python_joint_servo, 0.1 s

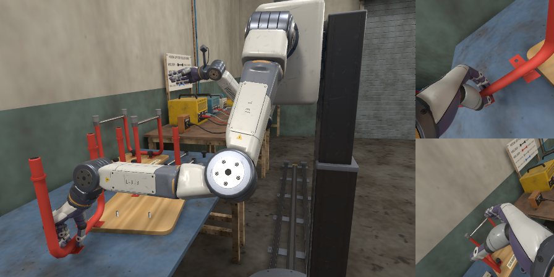R joints 14 23 -10 135 -9 -69 106, 570 -231 1190, 85 46 -25, 49 -86 11, 96, tips 15 -12 123, 21 106 124, 4 106 125, -13 107 122, -28 104 102. L joints 6 33 0 84 25 -55 14, 541 454 790, -1 -1 -100, -97 -26 1, 16, tips 15 -31 125, 24 -62 126, 6 -62 125, -10 -42 56, -22 -42 51. Torso joints 780. Base. Camera -2 869 1201, 33 -91 -25, -94 -33 -4
right.servo_j([0.242, 0.405, -0.170, 2.364, -0.164, -1.207, 1.854])
right.gripper.move(0.096)
right.move_thumb(0.015, -0.012, 0.123)
right.move_index(0.021, 0.106, 0.124)
right.move_middle(0.004, 0.106, 0.125)
right.move_ring(-0.013, 0.107, 0.122)
right.move_little(-0.028, 0.104, 0.102)
left.servo_j([0.097, 0.584, 0.001, 1.465, 0.438, -0.955, 0.250])
left.gripper.move(0.016)
left.move_thumb(0.015, -0.031, 0.125)
left.move_index(0.024, -0.062, 0.126)
left.move_middle(0.006, -0.062, 0.125)
left.move_ring(-0.010, -0.042, 0.056)
left.move_little(-0.022, -0.042, 0.051)
torso.move(0.780)
base.move(0.000, 0.000, 0.000)

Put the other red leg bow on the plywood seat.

right.servo_j([0.240, 0.406, -0.168, 2.366, -0.163, -1.207, 1.854])
left.servo_j([0.100, 0.625, -0.041, 1.468, 0.580, -0.923, 0.108])
left.gripper.move(0.002)
left.move_thumb(0.017, -0.055, 0.116)
left.move_index(0.022, -0.050, 0.122)
left.move_middle(0.005, -0.050, 0.120)
left.move_ring(-0.011, -0.042, 0.057)
